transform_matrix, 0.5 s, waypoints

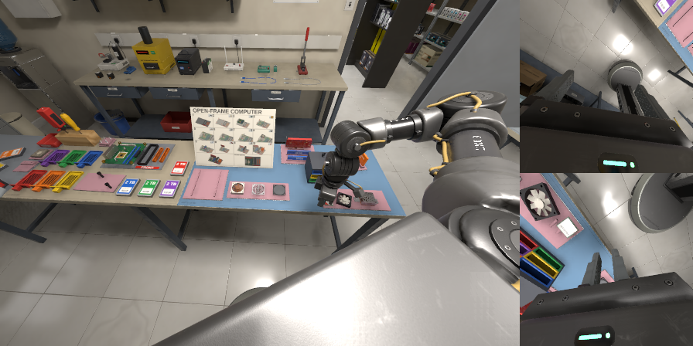R 345 -381 130, 0 0 -100, -69 72 0, 20. L 475 413 439, 0 0 -100, 0 -100 0, 110. Base. Camera 118 -32 705, 59 -25 -77, -39 -92 0
right matrix: -0.721 -0.693 0.002 0.345 -0.693 0.721 0.004 -0.381 -0.004 0.001 -1.000 0.130; gripper: 0.020
left matrix: 1.000 0.000 0.002 0.475 0.000 -1.000 0.001 0.413 0.002 -0.001 -1.000 0.439; gripper: 0.110
base: 0.000 0.000 0.000

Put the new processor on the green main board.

right matrix: -0.722 -0.692 0.001 0.348 -0.692 0.722 0.001 -0.379 -0.001 0.000 -1.000 0.129
left matrix: 1.000 0.000 0.000 0.477 0.000 -1.000 -0.001 0.416 0.000 0.001 -1.000 0.438
base: -0.019 0.000 -0.030
